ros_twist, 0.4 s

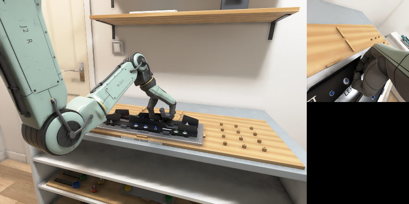R 569 -6 37, -1 6 -100, 72 -69 -5, 0, tips 22 41 129, 25 69 131, 7 52 90, -13 48 80. Base. Camera -8 -375 312, 78 56 -27, 59 -81 3

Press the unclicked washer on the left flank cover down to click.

twist: {linear: {x: -0.001, y: -0.001, z: -0.033}, angular: {x: 0.00, y: 0.00, z: 0.00}}
gripper: {position: 0.001}
thumb: {thumb_x: 0.000, thumb_y: 0.004, thumb_z: 0.000}
index: {index_x: -0.001, index_y: 0.001, index_z: 0.001}
middle: {middle_x: 0.000, middle_y: 0.002, middle_z: -0.001}
ring: {ring_x: -0.003, ring_y: 0.000, ring_z: 0.000}
cmd_vel: {linear: {x: 0.000, y: 0.000}, angular: {z: 0.000}}
